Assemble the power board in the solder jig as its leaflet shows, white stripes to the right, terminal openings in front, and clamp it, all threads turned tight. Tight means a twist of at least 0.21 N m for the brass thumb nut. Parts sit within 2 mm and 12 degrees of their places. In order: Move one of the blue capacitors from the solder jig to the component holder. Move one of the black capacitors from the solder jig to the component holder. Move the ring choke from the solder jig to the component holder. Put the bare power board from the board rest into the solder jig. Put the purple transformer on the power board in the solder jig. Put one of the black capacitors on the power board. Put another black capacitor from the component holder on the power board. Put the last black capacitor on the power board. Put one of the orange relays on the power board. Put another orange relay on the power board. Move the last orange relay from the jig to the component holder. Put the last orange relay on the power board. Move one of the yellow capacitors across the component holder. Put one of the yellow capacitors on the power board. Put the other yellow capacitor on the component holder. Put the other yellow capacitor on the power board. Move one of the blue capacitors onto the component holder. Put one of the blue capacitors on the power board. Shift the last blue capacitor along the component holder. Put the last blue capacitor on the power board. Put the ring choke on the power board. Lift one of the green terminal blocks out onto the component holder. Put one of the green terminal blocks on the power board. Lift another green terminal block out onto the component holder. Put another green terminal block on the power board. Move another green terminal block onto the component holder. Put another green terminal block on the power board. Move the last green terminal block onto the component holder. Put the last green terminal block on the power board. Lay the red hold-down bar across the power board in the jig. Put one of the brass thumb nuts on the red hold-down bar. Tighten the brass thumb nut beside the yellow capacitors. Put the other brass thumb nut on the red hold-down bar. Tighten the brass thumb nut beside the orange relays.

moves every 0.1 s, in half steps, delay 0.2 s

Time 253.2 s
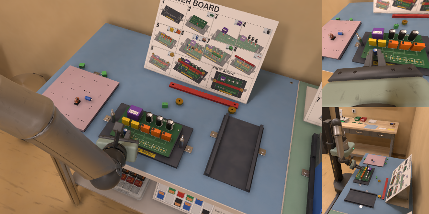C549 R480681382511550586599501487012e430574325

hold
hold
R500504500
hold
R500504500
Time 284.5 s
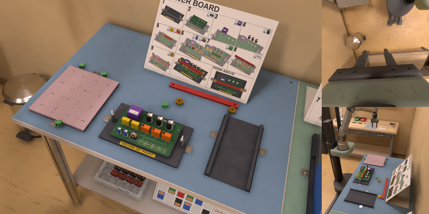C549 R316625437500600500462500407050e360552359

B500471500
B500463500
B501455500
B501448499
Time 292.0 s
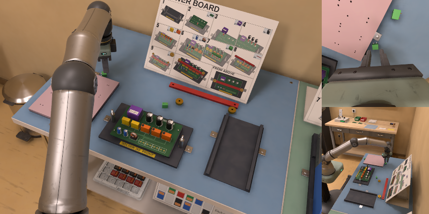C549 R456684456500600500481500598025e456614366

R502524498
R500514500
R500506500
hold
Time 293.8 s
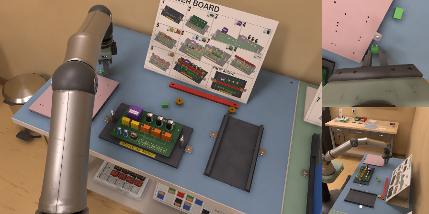C549 R456685455500600500479500598019e456613366

R481482426498490500500
R476490410498488500500
R475498404498488500500e501428428
R478504412500488500500e503444438
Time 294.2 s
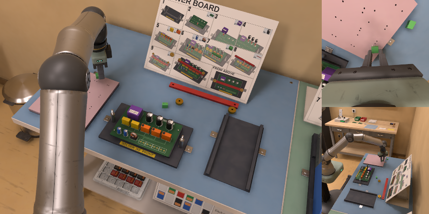C549 R452681439500600500470500596019e455596352

R483510431498490500500
R485514453498492500500
R492514471498494500500
R497514486
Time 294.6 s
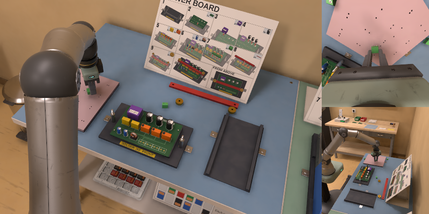C549 R447682423501600500463500593019e455586341

R498512494500498500500
hold
hold
hold
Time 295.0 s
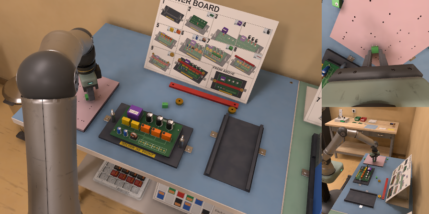C549 R447685421501600500461500592019e455586340

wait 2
R502502502
R502504502
R502506500
R500506500
R500506502
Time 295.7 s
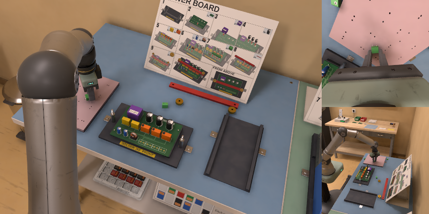C549 R447685421501600500461500592019e455586341

hold
hold
R500500500500500500510
R500500500500500500509
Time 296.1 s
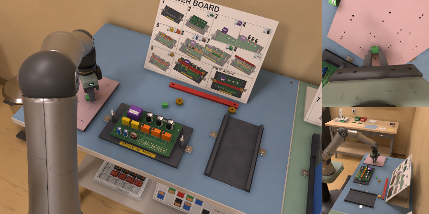C549 R447686421501600500461500592019e455586341

hold
hold
hold
hold
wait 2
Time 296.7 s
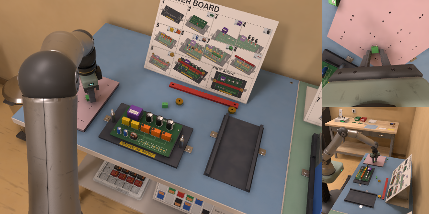C549 R447686421501600500461500592028e455586341

R500494500
R500488500
R500478500500490504500
R500472500497478508500
R500472500497456512500
R500474500497436518500
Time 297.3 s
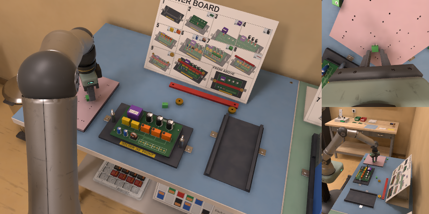C549 R447683421499600500456500590028e457586340

R500478498498428522500
R498482500502428524505
R498484500504428524500
R500486500506428527500
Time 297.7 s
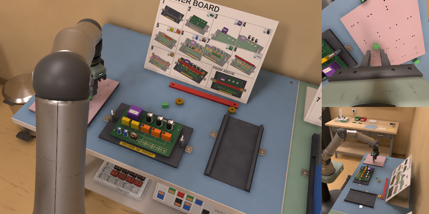C549 R447677421486599495420492560029e464586341

R498492498508428527500
R498494500512428527500
R496494500516430529500
R498494500518432531500
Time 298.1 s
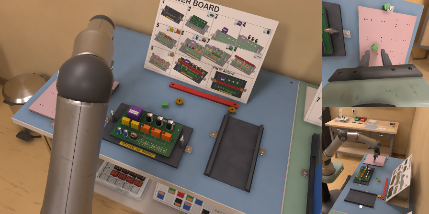C549 R447675421471595488404472509033e473590343

R498496498520432532500
R498498498522434534500
R498500498526436534500
R498500500528438534500
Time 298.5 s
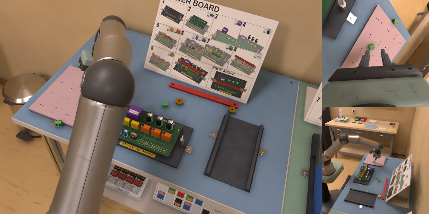C549 R446673421457589483423454456033e483595346

R498500500529440536500e553540514
R498502500531440538500
R498504500535442539500
R496506500537444539500
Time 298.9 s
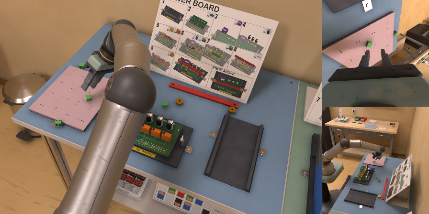C549 R446673421443579477467453418033e494603349

R498508498537448539500
R500508498539452539500
R500508500536458535500
R500510500530468528500
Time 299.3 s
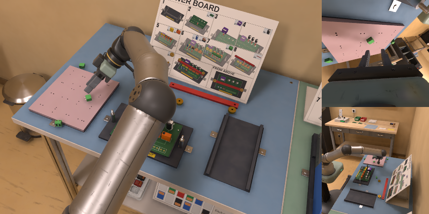C549 R445675420432568472516476404033e504614351

R498512500519480517500
R500510500507492509500
R498506500502498502500
R500502500
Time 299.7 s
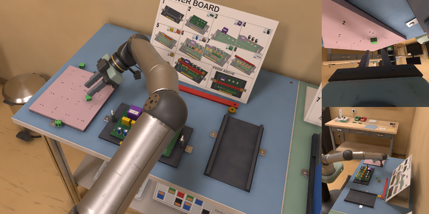C549 R445677420427561469538499408033e508621353

R500500500
hold
hold
R500508500500498500500
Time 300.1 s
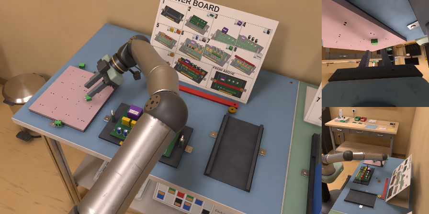C549 R445677420427561469539500408033e508621353

R500518502
R500528502500498498500
R500530500
R498524500500498500500
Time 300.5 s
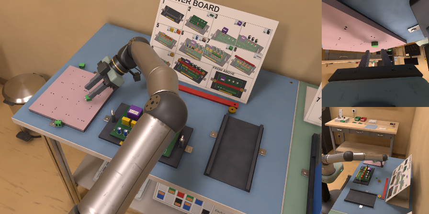C549 R445681421427561468540500408033e508623354

R498514500
hold
R500502500
R500500500500500500467
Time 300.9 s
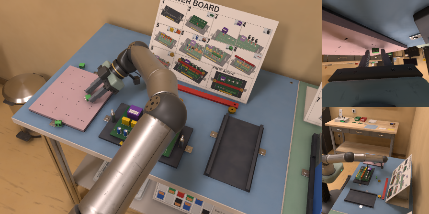C549 R445685421428561468541500409033e508624355

hold
hold
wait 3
R500494500
R502488500498502498500
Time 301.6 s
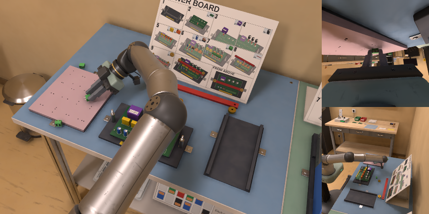C549 R445685421428561468541500409019e508624355

R502480498494506496500
R504472496489508491500
R513456489477514484500
R521444482468522476500
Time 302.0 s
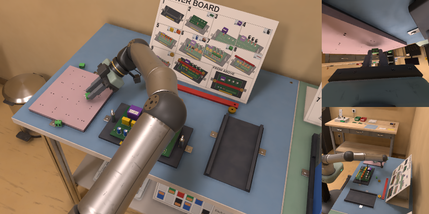C549 R445681420428562468538496408019e507622354

R536442469460530467500
R549446459453538462500
R558456452453540460500
R562466450453540458500
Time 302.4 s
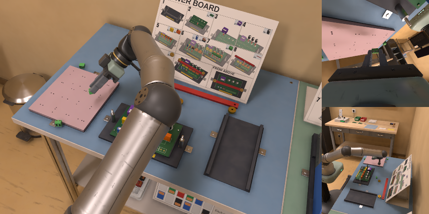C549 R453668414436568464510460409019e502608348

R562476448453542456500
R564484447455544455500
R566490445459544455500
R566496445461544453500
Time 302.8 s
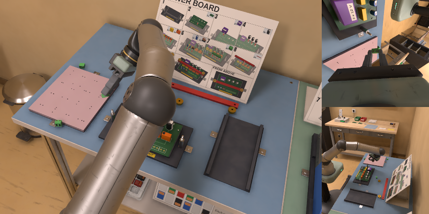C549 R465663404445573459471437428019e498599341

R566502447461544453500
R564506447461546453500
R564514447465546451500
R562522448468546450500
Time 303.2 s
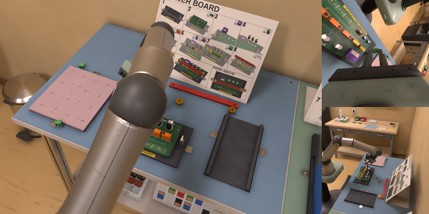C549 R480662392456577454429439465019e494591334

R560532452470548448500
R555540456472546450500
R545546461475542454500
R534550472481538459500
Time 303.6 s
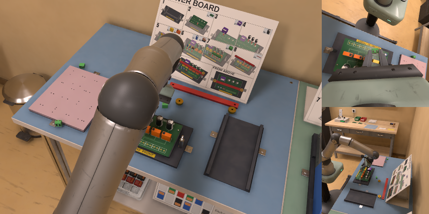C549 R493668380469579448405469509019e490587330

R519546483488526469500
R509534493493516481500
R502524498497508490500
R502514500498502496500
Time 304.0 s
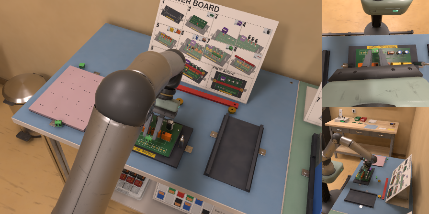C549 R500678375477580444406497535019e488587332

R500506500
hold
hold
hold
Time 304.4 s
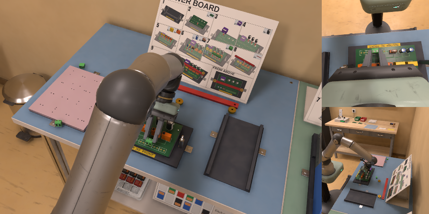C549 R500681375478580444407501537019e488588333

hold
R498502502500502500500
R498504502e508504499
R500504500
R500502500
R500504500
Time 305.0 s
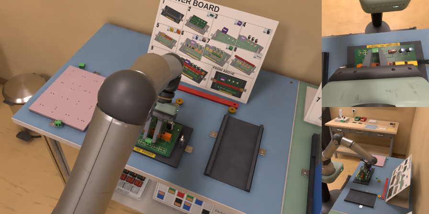C549 R500681375478580444407501538019e490588333

R500504500
R500504500
R500504500
hold
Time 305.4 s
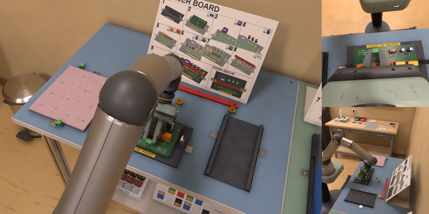C549 R499682375478580444407501538019e490589333

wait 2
R500502500
R500504500
R500504500
R500504500
